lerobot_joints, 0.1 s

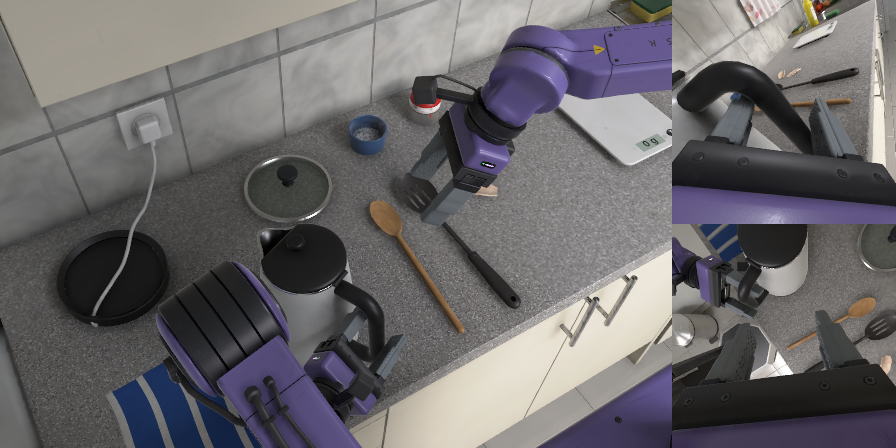R joints 138 35 62 108 112 66 -24, 474 -27 321, 18 40 -90, 91 -42 0, 66. L joints 120 11 4 127 -97 97 101, 429 62 132, 47 -88 -5, -70 -33 -64, 60. Torso joints 842. Camera 31 367 992, 53 -31 -79, -50 -87 0
{"right_j1.pos": 138.3, "right_j2.pos": 34.9, "right_j3.pos": 61.6, "right_j4.pos": 108.2, "right_j5.pos": 111.9, "right_j6.pos": 65.9, "right_j7.pos": -23.6, "right_grip.pos": 70, "left_j1.pos": 120.3, "left_j2.pos": 10.6, "left_j3.pos": 4.1, "left_j4.pos": 126.6, "left_j5.pos": -97.4, "left_j6.pos": 97.4, "left_j7.pos": 101.2, "left_grip.pos": 64, "t1.pos": 841.7}

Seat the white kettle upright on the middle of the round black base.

{"right_j1.pos": 138.5, "right_j2.pos": 35.2, "right_j3.pos": 61.5, "right_j4.pos": 108.6, "right_j5.pos": 111.8, "right_j6.pos": 65.7, "right_j7.pos": -23.2, "right_grip.pos": 70, "left_j1.pos": 125.2, "left_j2.pos": 10.8, "left_j3.pos": 3.9, "left_j4.pos": 129.7, "left_j5.pos": -96.8, "left_j6.pos": 97.0, "left_j7.pos": 99.4, "left_grip.pos": 58, "t1.pos": 842.5}
